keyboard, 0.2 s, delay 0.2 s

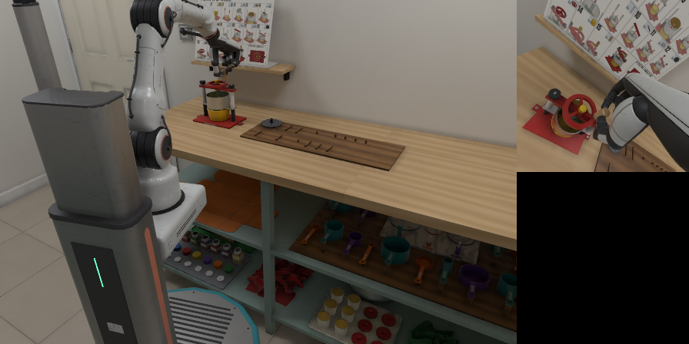R -159 424 1663, 4 100 -1, 52 -2 86, 7, tips 25 46 154, 26 84 157, 9 65 89, -14 61 79, -31 60 72. Base. Camera 1495, -1 48 88, 100 3 0

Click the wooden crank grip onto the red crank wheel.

> a1 f5 x7
